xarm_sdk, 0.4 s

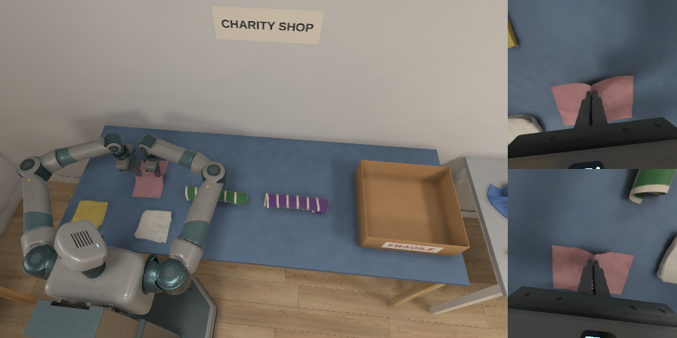R 619 38 869, -1 12 -99, -100 -5 1, 3. L 613 137 868, 0 -12 -99, 100 6 -1, 3. Base. Camera -157 -568 2245, 53 7 -85, 11 -99 -2
right.set_servo_cartesian([618.7, 38.1, 868.9, 179.6, 7.0, -87.3])
right.set_gripper_position(21)
left.set_servo_cartesian([612.5, 137.3, 867.9, -179.4, 7.1, 93.4])
left.set_gripper_position(18)
base.move(0.0, 0.0, 0.0)

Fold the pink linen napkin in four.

right.set_servo_cartesian([618.2, 38.1, 876.6, 179.6, 7.0, -87.4])
right.set_gripper_position(28)
left.set_servo_cartesian([612.4, 137.6, 875.6, -179.4, 7.0, 93.4])
left.set_gripper_position(0)
base.move(-0.1, 0.2, 0.0)
